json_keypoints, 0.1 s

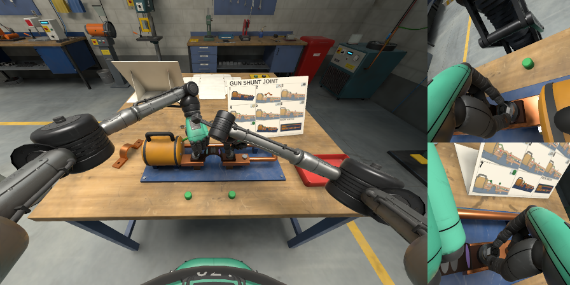R 480 -68 102, -1 0 -100, 82 -57 0, 5, tips 15 32 125, 16 61 126, 6 44 74, -10 40 66, -22 39 59. L 478 74 103, 0 2 -100, 94 33 1, 5, tips 15 -33 125, 15 -62 126, 7 -44 74, -10 -40 66, -21 -39 60. Base. Head 0 42. Camera 103 0 520, 71 0 -70, 0 -100 0
{"right": {"points": [480.5, -67.1, 222.1, 469.2, -60.5, 102.1, 489.8, -74.6, 102.0], "thumb": [15.4, 32.3, 124.8], "index": [15.7, 60.9, 125.8], "middle": [5.8, 43.6, 74.1], "ring": [-10.2, 40.0, 65.7], "little": [-21.5, 38.9, 59.4]}, "left": {"points": [478.0, 71.9, 223.0, 490.0, 77.9, 103.0, 466.2, 69.6, 102.9], "thumb": [14.9, -32.9, 124.9], "index": [15.4, -62.4, 126.1], "middle": [6.6, -43.9, 73.8], "ring": [-9.9, -40.0, 65.8], "little": [-21.4, -38.8, 59.6]}, "base": [0.0, 0.0, 0.000], "head": [0.001, 0.734]}

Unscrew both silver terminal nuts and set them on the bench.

{"right": {"points": [480.9, -67.8, 222.3, 470.1, -65.9, 102.3, 489.8, -69.2, 102.2], "thumb": [16.4, 50.4, 118.8], "index": [18.2, 44.4, 119.9], "middle": [5.8, 43.5, 71.6], "ring": [-10.2, 40.5, 63.3], "little": [-21.0, 39.3, 57.0]}, "left": {"points": [477.4, 72.9, 222.4, 484.5, 80.7, 102.4, 470.4, 66.6, 102.3], "thumb": [16.5, -47.4, 119.9], "index": [17.9, -44.1, 120.1], "middle": [6.6, -43.9, 70.8], "ring": [-9.9, -40.0, 62.8], "little": [-20.4, -38.8, 57.1]}, "base": [0.1, 0.1, 0.000]}
